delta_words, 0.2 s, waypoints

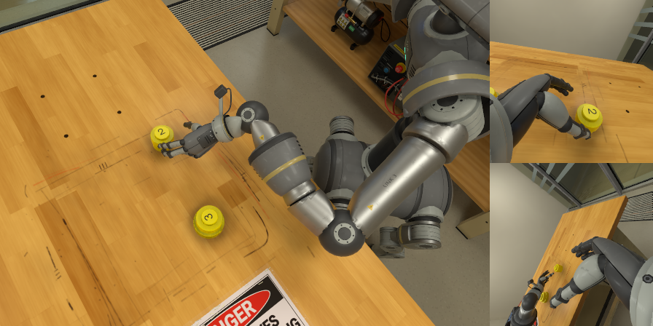R 168 553 850, -25 6 -97, -88 40 25, 81, tips 13 -10 103, 18 89 104, 3 90 105, -11 90 102, -24 88 86. L -65 738 452, -62 65 43, 57 0 82, 74, tips 12 4 105, 20 -83 106, 5 -83 106, -8 -34 56, -18 -33 50. Camera 1660, 12 88 47, 99 -14 0

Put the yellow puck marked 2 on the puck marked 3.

R right 0 L left 13 down 16 away 8 close 1t500500500i500500500m500500500r500500499l501500500
